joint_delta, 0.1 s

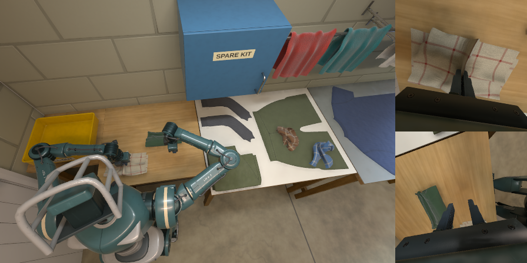R joints 107 62 -92 124 -76 96 -28, 361 -237 154, 0 0 -100, -100 -1 0, 33. L joints 90 31 -98 123 86 -84 92, 337 74 33, 0 1 -100, 1 -100 -1, 3. Torso joints 323. Base. Camera -57 -311 1080, 48 -6 -87, -9 -100 2

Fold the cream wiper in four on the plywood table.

R499500501500499500500500 L525501511503531491498497 B500500500
